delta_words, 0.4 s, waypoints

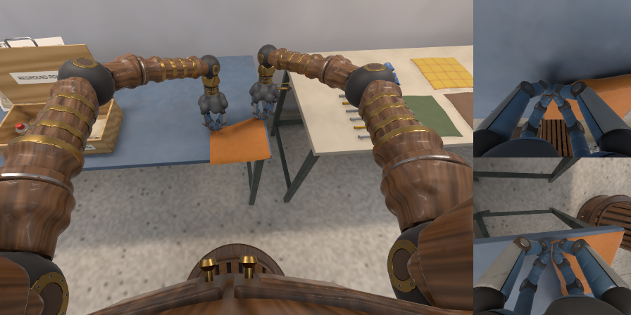R 125 761 695, 1 98 -21, -67 -15 -73, 5, tips 0 -14 176, 11 2 176, 1 11 176, -11 -3 176. L -101 762 630, 1 98 -21, 67 15 73, 5, tips 0 11 177, 10 2 176, -1 -13 177, -12 2 176. Base. Camera 793, 0 86 51, 100 0 0

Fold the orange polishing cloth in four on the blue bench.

R right 0 tipaway 0 close 5t500514491i477498484m499478484r523502484 L left 1 away 3 tipaway 0 close 5t500483489i477498484m501525483r523498484 B500500500
